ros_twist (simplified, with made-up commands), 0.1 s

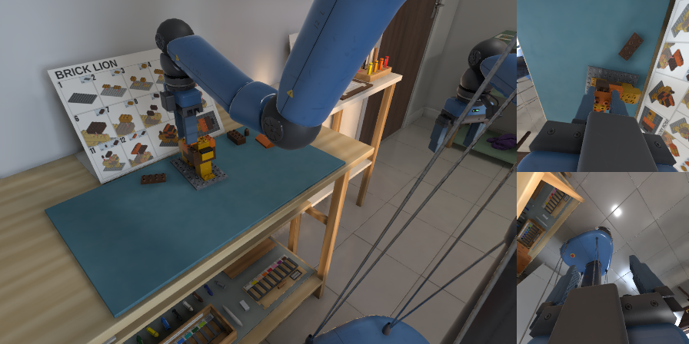R 246 -251 110, 0 0 -100, -21 -98 0, 94. L 492 378 144, 0 0 -100, 98 21 0, 30. Camera -216 516 539, 74 -34 -58, -41 -91 2

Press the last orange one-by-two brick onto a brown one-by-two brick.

right_twist: {linear: {x: 0.000, y: 0.000, z: 0.000}, angular: {x: 0.00, y: 0.00, z: 0.00}}
right_gripper: {position: 0.094}
left_twist: {linear: {x: 0.000, y: 0.000, z: 0.000}, angular: {x: 0.00, y: 0.00, z: 0.00}}
left_gripper: {position: 0.000}
